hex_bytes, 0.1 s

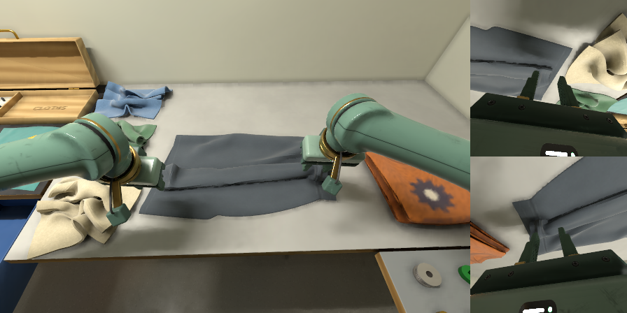R 196 421 338, 3 94 34, -100 0 7, 38. L -190 416 282, 2 94 34, -100 0 7, 38. Base. Head 6 49. Camera 1306, 0 75 66, 100 0 0

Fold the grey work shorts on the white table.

800800800800800800A6D800800800800800800A6987779E852800800
